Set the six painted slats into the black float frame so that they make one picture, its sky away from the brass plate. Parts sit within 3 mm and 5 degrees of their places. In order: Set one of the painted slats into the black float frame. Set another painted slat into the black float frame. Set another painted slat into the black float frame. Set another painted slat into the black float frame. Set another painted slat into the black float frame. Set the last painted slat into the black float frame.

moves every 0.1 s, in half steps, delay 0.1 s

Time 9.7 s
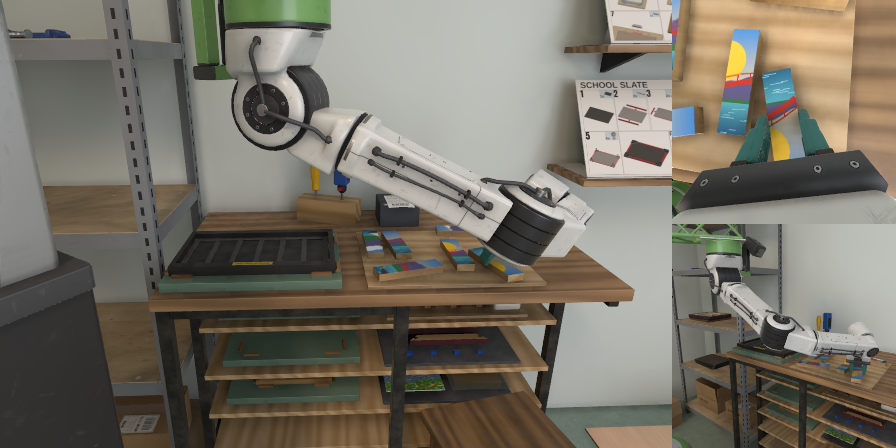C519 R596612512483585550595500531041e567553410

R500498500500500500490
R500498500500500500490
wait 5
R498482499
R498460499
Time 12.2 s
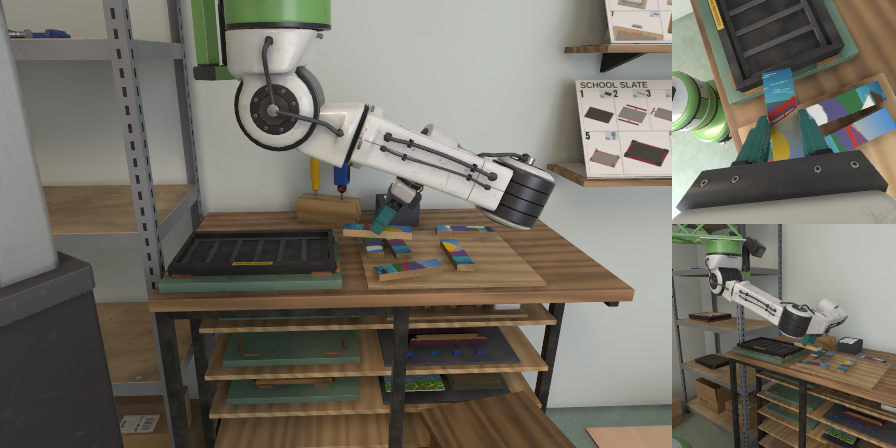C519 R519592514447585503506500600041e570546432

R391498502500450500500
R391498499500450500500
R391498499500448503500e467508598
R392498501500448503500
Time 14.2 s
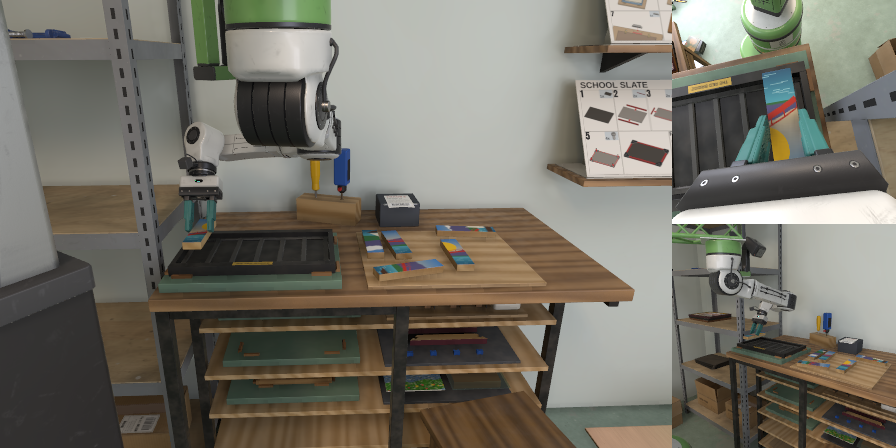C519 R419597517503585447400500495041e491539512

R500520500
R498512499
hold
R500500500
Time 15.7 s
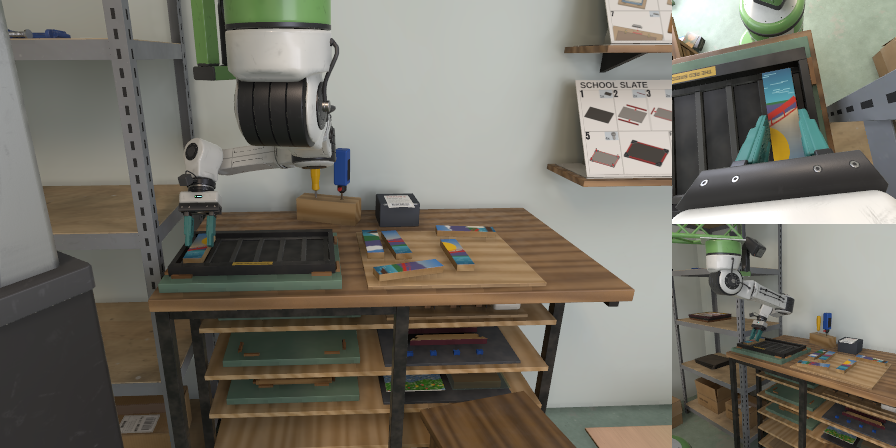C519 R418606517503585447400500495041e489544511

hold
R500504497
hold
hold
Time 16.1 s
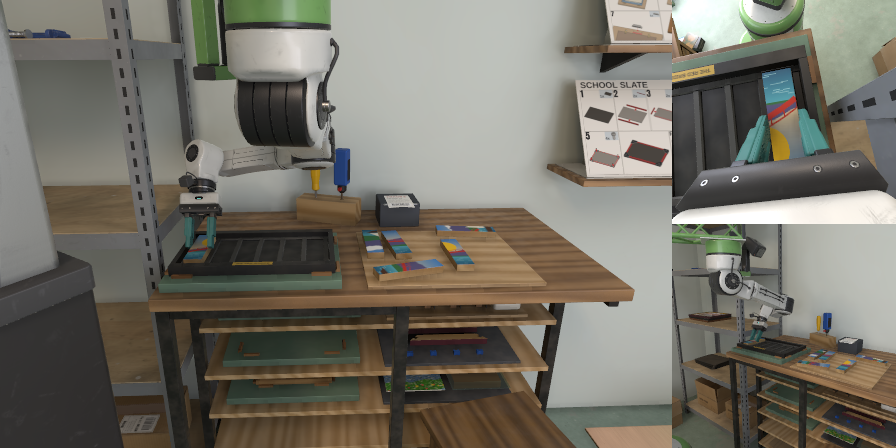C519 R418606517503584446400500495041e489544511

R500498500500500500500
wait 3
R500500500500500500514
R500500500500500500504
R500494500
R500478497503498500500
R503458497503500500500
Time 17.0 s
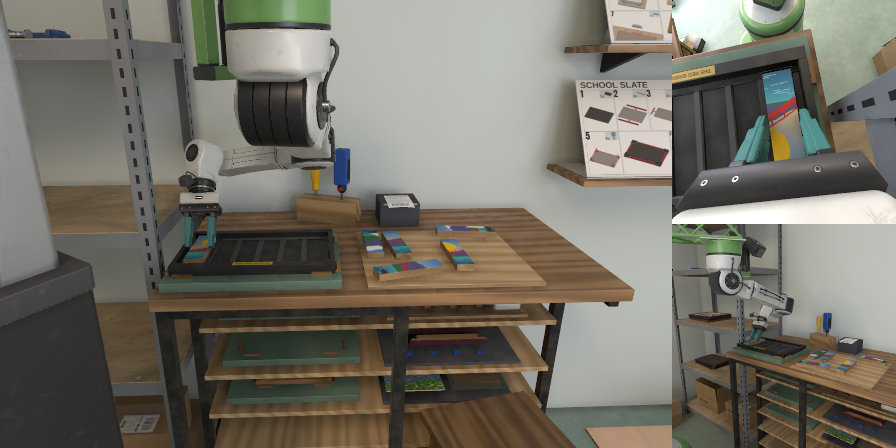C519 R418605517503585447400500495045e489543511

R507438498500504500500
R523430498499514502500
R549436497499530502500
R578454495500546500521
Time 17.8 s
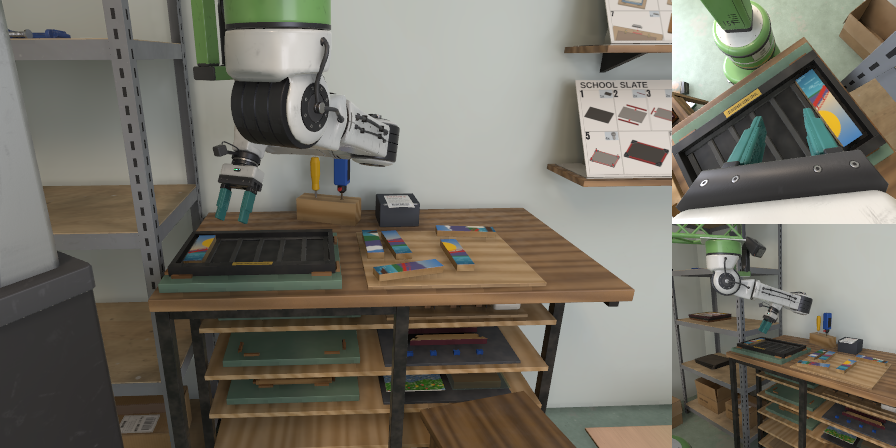C519 R442589516477585452410500543058e522540503

R605502497499564502500
R605502500499562502500
R607502501497562500500
R608500499497562500500
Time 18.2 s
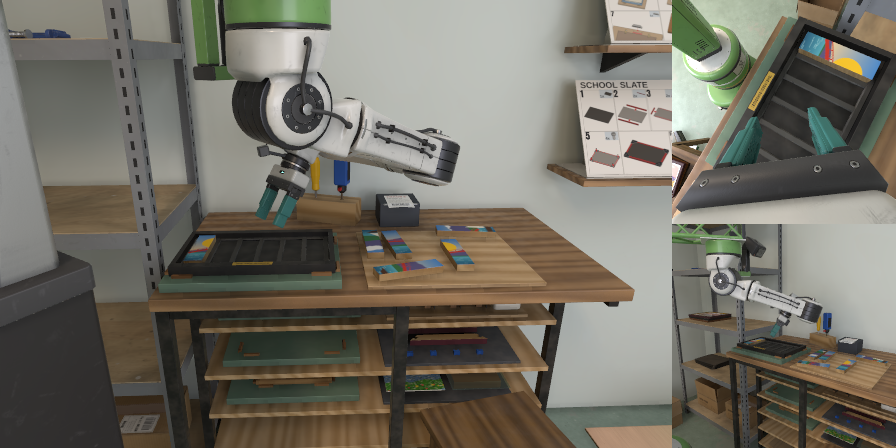C519 R467589515455584470444500583066e553545476

R608502499499564502500
R609502501500564500500
R611500502500562500500
R611500502499562502500
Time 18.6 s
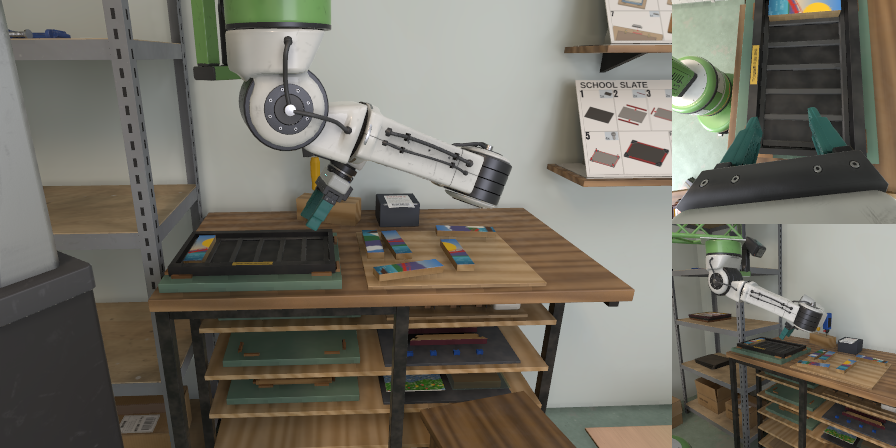C519 R491589515445584494489500599066e566547449

R611502502499564502500e520514383
R612502500500564500500
R614502502500562500500
R617500501502562501500
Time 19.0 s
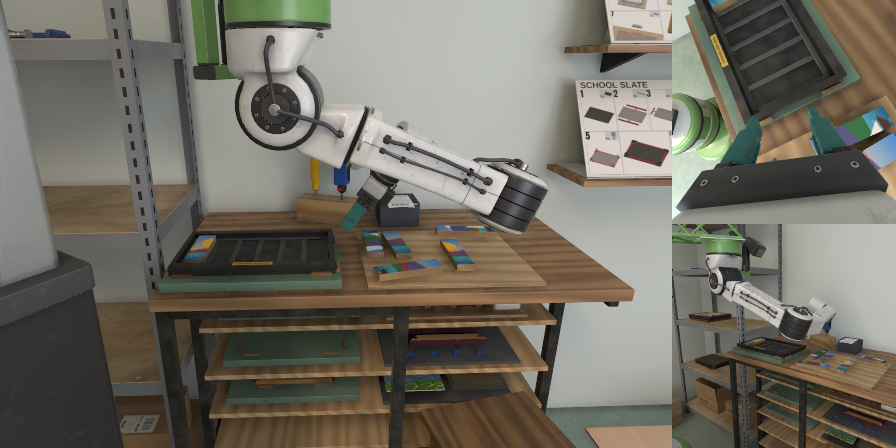C519 R512590515447583517530500595066e569549430

R617502501502564501500
R618502500500564500500
R618502500500564500500
R619500498500562500500
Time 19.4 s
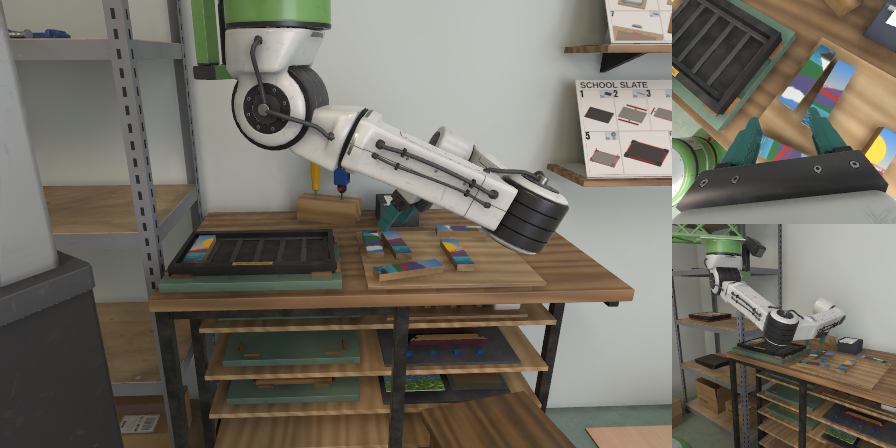C519 R537590515459582539570500571066e568549412

R619500498501564498500
R619502498501562498500e493500462
R615504497501560498500e493502474
R601508501500554500500
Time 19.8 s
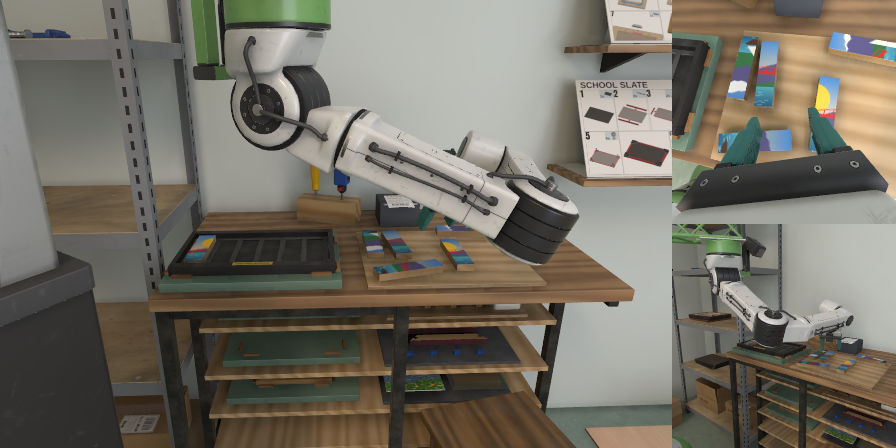C519 R566591515484582555596500527066e566549401

R576518509500542500500
R550528516501526498500
R523528517501512498500
R507520511
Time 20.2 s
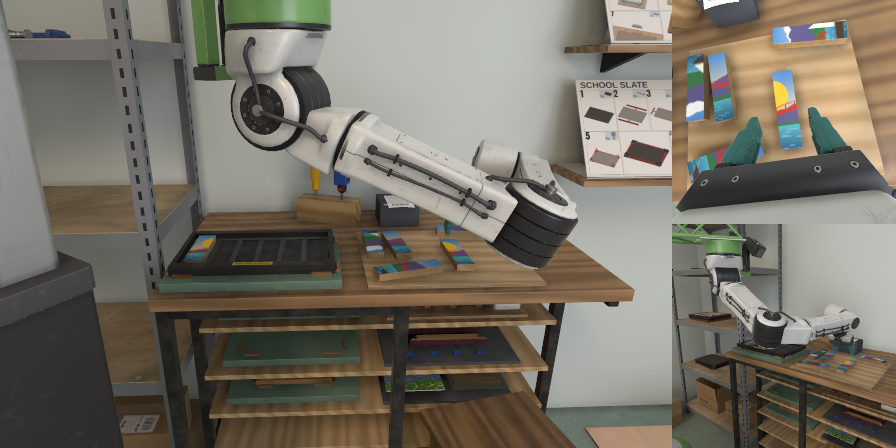C519 R578596517497582558600500506066e566550402

R499510504500502500500
R499502502
hold
hold
hold
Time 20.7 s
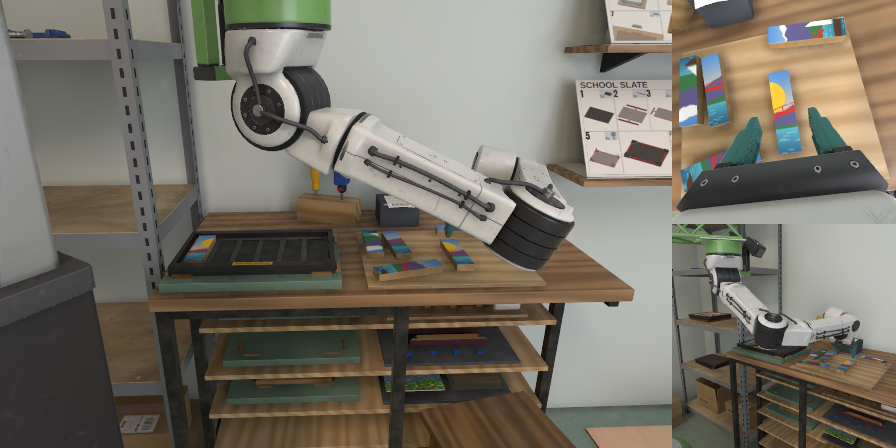C519 R578597518497582558600500505066e566551402

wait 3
R499498502
hold
hold
R500500500
R500502500
R498518509
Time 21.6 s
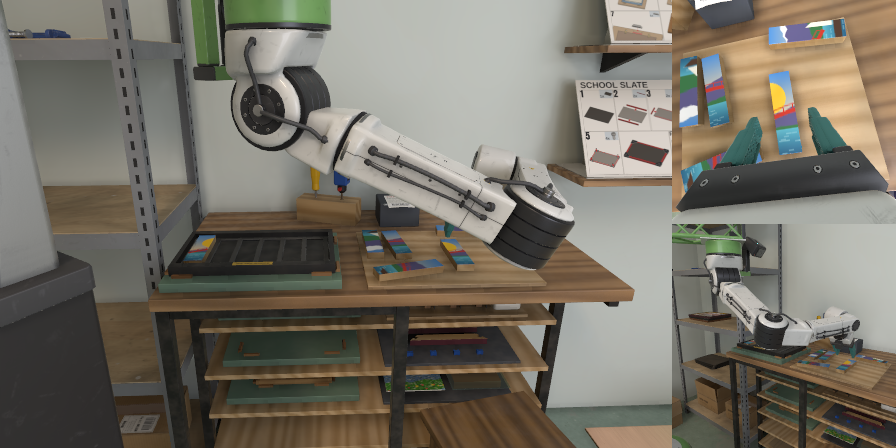C519 R578597518497582558600500505066e566551403

R496536520
R495546527
R498548527
R498542524
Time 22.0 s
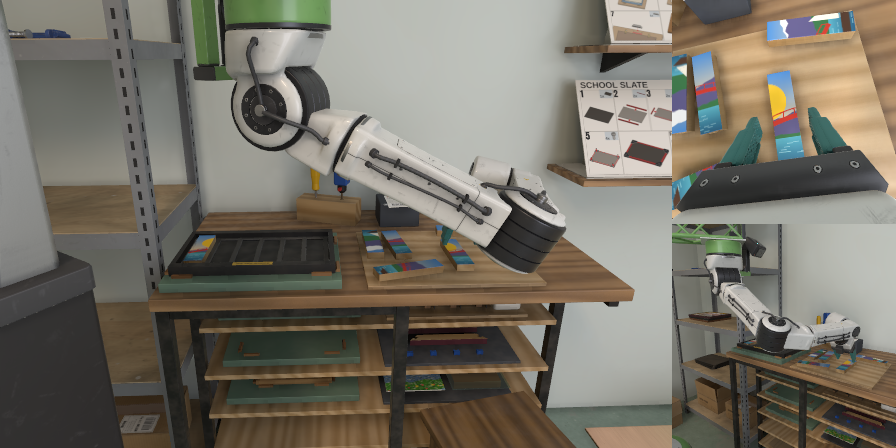C519 R577606523497582558600500505066e565555408

R497532519498500499460
R498522514500500500460
R499514510500500500460
hold
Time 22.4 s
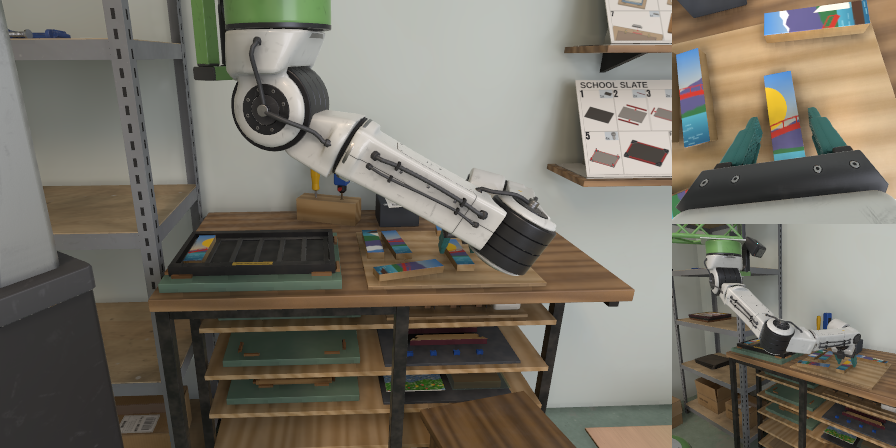C519 R577611526497582557600500505064e565557412

R499502502500500500460
R500500500500500500460
R500500500500500500460
R500498500501500498490
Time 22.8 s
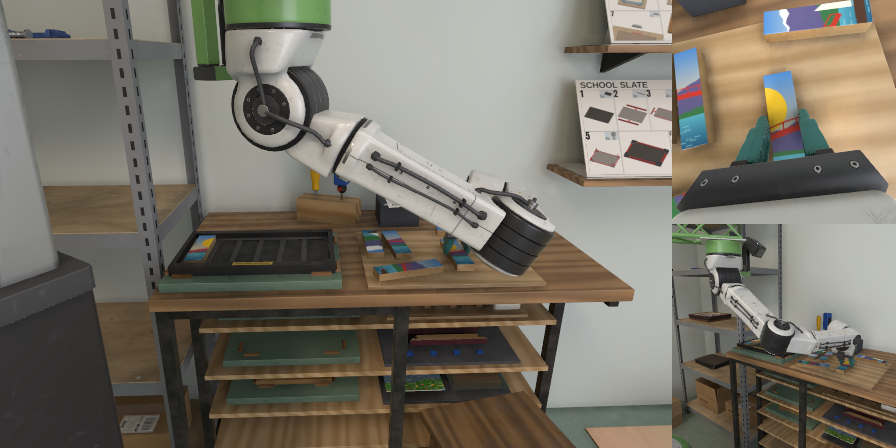C519 R577612527497582557600500505041e565558412

R500498500500500500490
R500498500500500500490
hold
hold
R500482500
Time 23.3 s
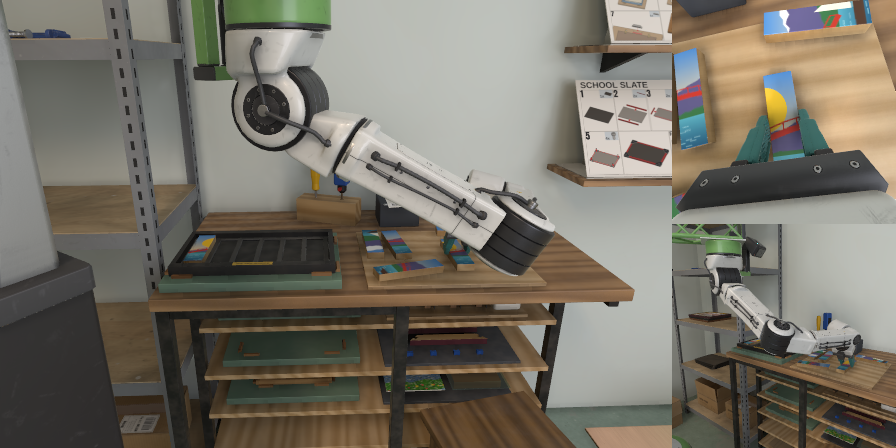C519 R577612527497582557600500505041e565558412

R498460499
R494436498
R480424499
R449432499
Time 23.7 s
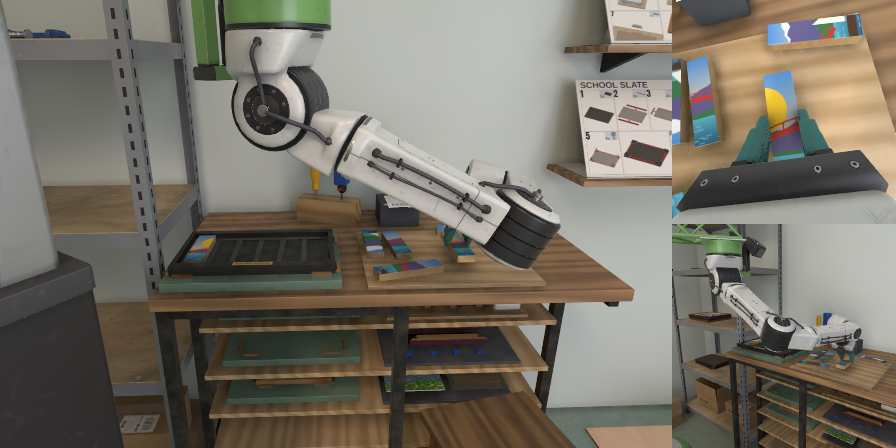C519 R576602527497582558600500505041e567551411

R418450499
R399474496e500500500
R392490495
R389498495
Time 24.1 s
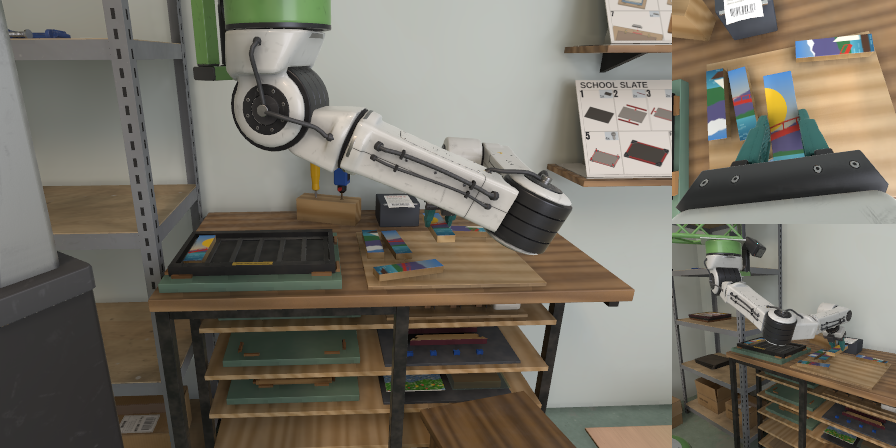C519 R558593526497582558600500505041e568550410

R386500496
R386500496
R389500495
R390498497
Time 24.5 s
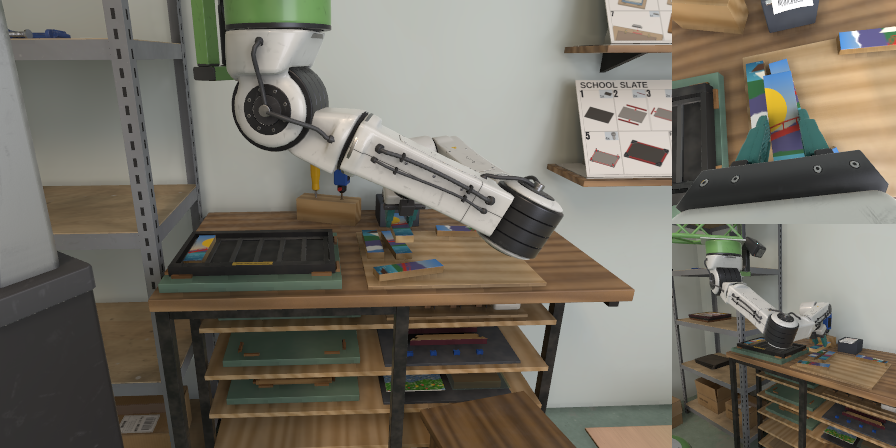C519 R534593525497582558600500505041e567554417

R388500497
R388500497
R388500497
R389498495
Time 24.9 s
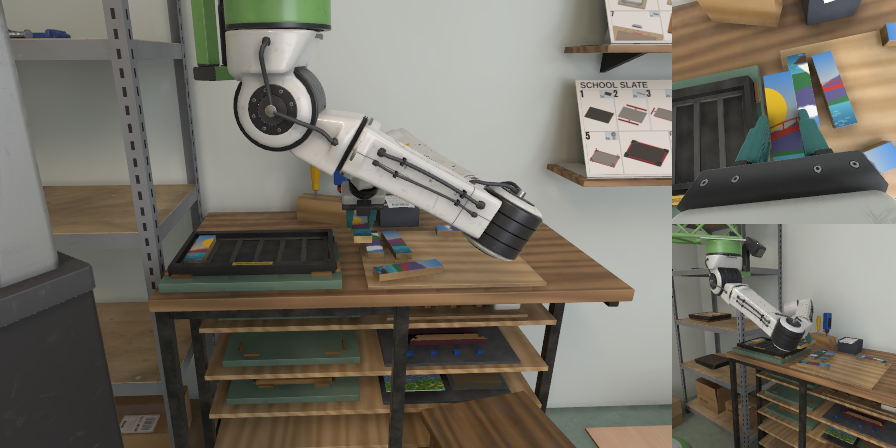C519 R510593525497582558600500505041e564560430

R389498495
R389498495
R389500495e441540592
R389500495
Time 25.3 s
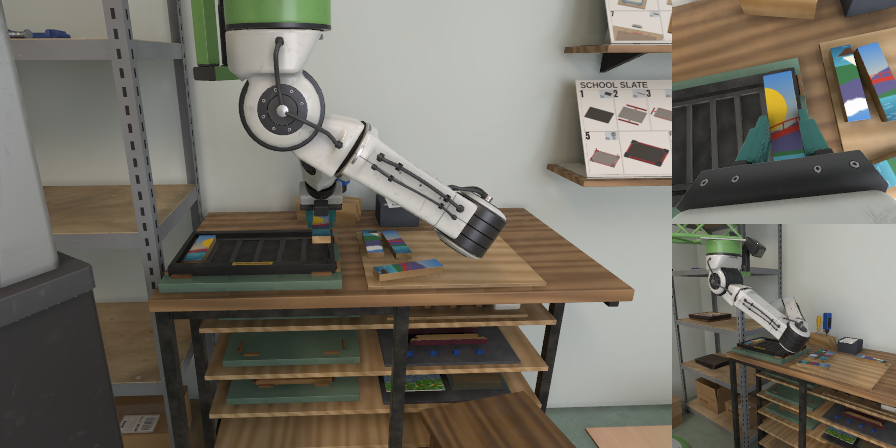C519 R486593524497582557600500505041e554568450

R389500495e434516604
R389500495e441480623
R389498495e438454633
R389498495e426442634
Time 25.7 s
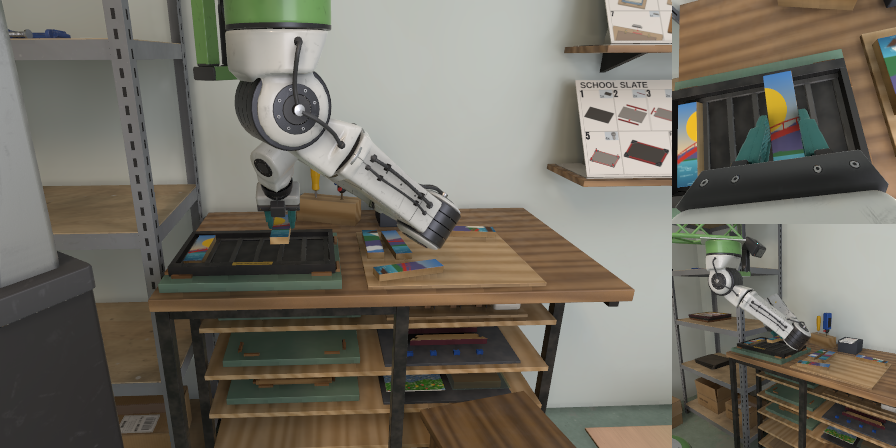C519 R463593523497582557600500505041e541566475

R390500497e413438625
R396504496e407436610
R406510497e407438589
R432520497e428452560
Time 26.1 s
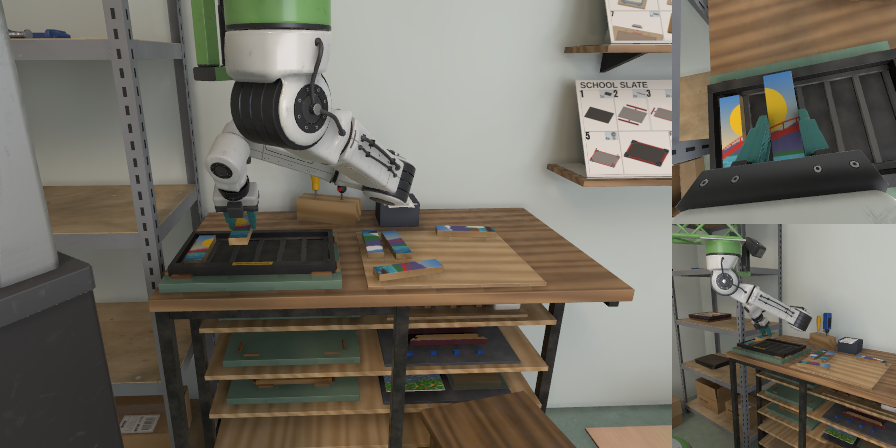C519 R442594523497582558600500505041e526556494

R457528498e455468535
R480530499e477480518
R493526499e492490506
R500518500e500498500
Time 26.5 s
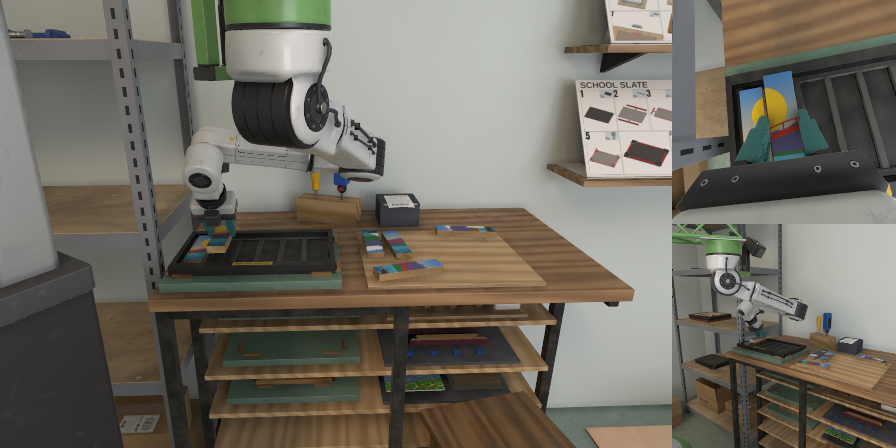C519 R431600523497582558600500505041e515548504

R501512498
hold
hold
hold
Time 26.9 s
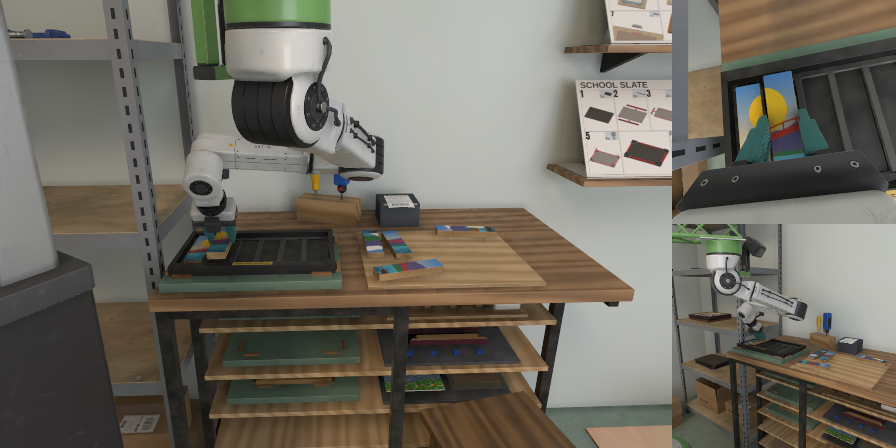C519 R432602523497582558600500505041e515548504

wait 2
R503508500
R504516498
R504518498
R501516498
